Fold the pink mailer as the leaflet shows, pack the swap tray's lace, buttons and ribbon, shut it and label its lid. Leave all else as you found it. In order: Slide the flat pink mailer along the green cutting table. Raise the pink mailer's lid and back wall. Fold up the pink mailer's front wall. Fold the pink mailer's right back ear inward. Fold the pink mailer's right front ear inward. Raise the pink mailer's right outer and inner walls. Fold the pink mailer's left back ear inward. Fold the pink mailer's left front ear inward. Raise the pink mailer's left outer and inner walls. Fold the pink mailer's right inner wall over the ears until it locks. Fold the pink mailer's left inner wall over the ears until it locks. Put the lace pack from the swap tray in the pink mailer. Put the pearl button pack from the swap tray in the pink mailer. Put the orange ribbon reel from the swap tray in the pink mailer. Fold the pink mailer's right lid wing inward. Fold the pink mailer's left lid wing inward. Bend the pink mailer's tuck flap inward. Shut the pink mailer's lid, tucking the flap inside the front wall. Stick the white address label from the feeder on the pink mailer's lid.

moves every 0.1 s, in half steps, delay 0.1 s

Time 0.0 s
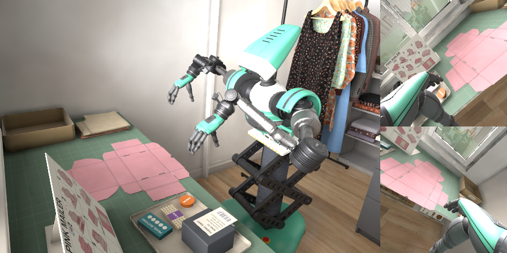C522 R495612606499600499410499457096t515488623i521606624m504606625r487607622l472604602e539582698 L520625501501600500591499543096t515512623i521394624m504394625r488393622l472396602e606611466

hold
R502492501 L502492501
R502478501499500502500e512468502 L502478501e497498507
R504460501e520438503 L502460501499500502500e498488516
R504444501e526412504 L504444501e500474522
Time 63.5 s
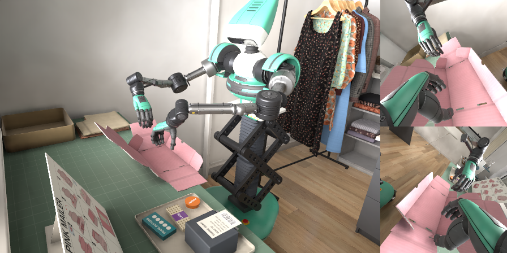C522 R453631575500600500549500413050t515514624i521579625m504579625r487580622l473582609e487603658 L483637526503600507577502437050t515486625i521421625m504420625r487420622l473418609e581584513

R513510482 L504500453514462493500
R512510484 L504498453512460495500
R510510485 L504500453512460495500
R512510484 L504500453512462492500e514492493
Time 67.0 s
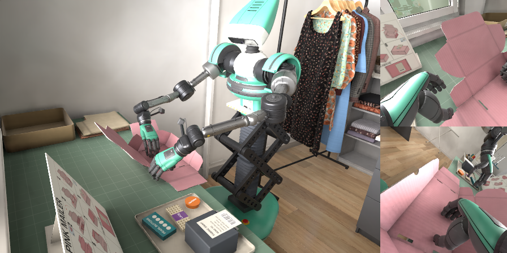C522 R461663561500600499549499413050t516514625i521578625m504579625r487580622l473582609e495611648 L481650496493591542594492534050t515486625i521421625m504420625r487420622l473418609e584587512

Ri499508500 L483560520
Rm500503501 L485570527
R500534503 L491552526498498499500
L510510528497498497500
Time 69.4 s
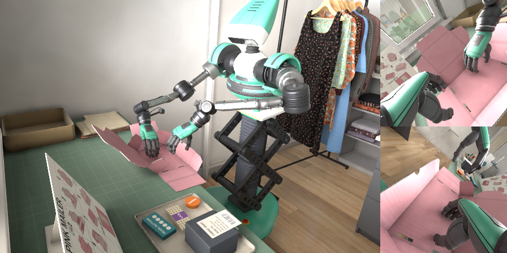C522 R461663561500600498548499413050t515515624i521579625m504580625r487580622l473582609e495611648 L500642529491599508596507526050t515486625i521421625m504421625r487420622l473418609e608576505

Rt497503500 L573524532486516519500
L574524530486516519500
L566528525487514518500
Rt497502501i501507501 L536540510491510513500e539508507
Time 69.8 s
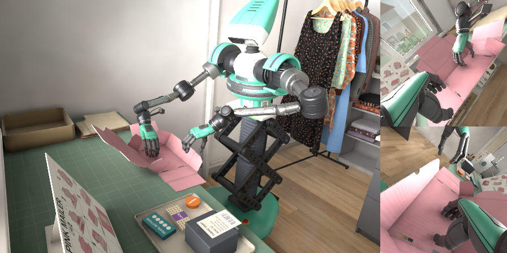C522 R461663561500600498548499413050t515515624i521579625m504580625r487580622l473582609e495611648 L515646536477597499596523514050t515486625i521421625m504421625r487420622l473418609e625579506

L504554495495508506500
L479556484499510502500
Rt497502500 L472548484500516497500
L471526485501526496500
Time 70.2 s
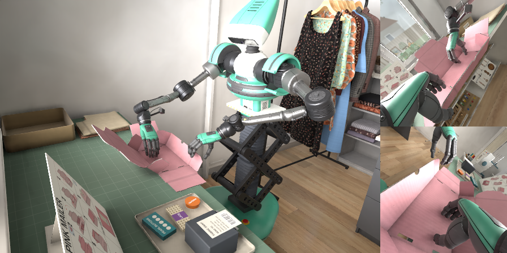C522 R461663561500600499548499413050t515515625i521579626m504580626r487580622l473582609e495611648 L516655536472596498596528507050t515486625i521421625m504421625r487420622l473418609e623581506

Rm500501501 L472508489501532496500
Rt496502499 L468492485500530497500
Ri501508500 L459486480500522500500
Rt496501499 L446480471500506503500
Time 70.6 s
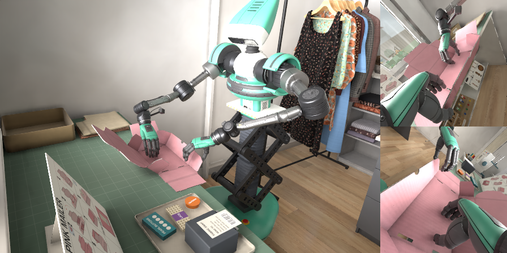C522 R461663561500600499548499413050t515515625i521579626m504579626r487580622l473582609e495611648 L511656534475597503596526487050t515486625i521421625m504421625r487420622l473418609e615576505

L433482471502494504500t500499500
L423488478502486507500
L420494494502482507500
L426498518502476504500t499497499
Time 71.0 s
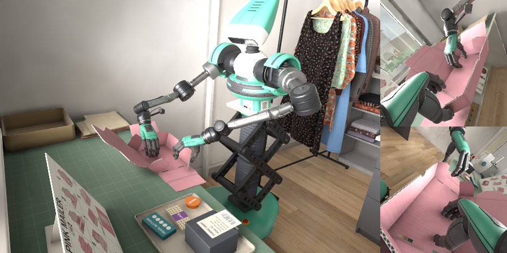C522 R461663561500600498548498413050t515514624i521579625m504579625r487580622l473582609e495611648 L498653529471596503595529491052t515488625i521421625m504421625r487420622l473418609e606578505

Rt496502500 L438498541500472500500e448544514
L462498562500468494500e450536515
L487498573499468492500t501497500
Rm500502501 L509506572502474491500
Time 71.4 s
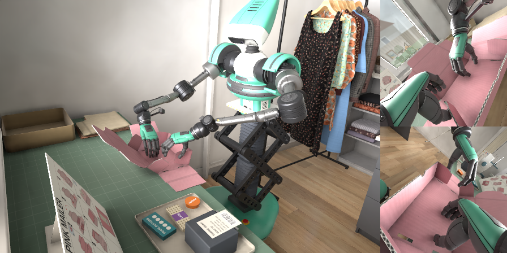C522 R461663561500600498548498413050t515514624i521579625m504579625r487580622l473582609e495611648 L488652538473596497596528510050t514486624i521421625m504421625r487420622l473418609e596586508

Ri502509500 L520512560502484494500
Rt496502500 L523512538500492497500t502500500
L519510521
Ri501506500 L511508509t501502500
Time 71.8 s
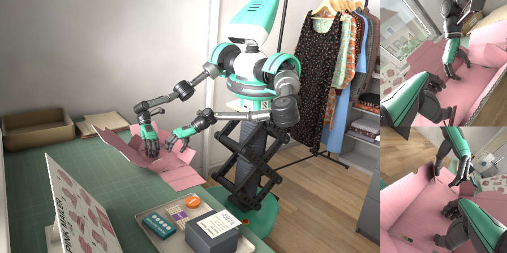C522 R461663561500600498548499412051t515514624i522581625m504579625r487580622l473582609e495611648 L492653549476597495595525520047t515483624i521421625m504421625r487420622l473418609e595590509

Ri500506500 L503506500501502498500t501502501
Ri500505501 L489496480500504500500t501503501
L476484458500508503500
Ri500504501 L468472443500512503500t500502500e506466490
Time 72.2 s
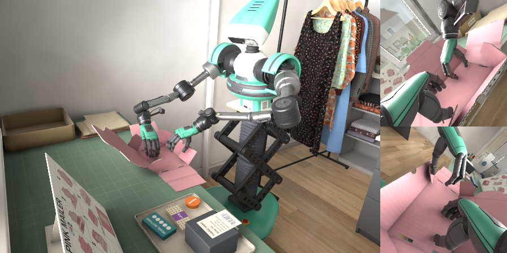C522 R461663561500600498548499413052t515514624i522582625m504579625r487580622l473582609e495611648 L492652548475597495595525518049t516485625i521421625m504421625r487420622l473418609e596588509

Rm501502501 L469464438500514506500e510460488
Ri499503500 L480452440499516507500t499500500
L492448448499518507500
L498462469
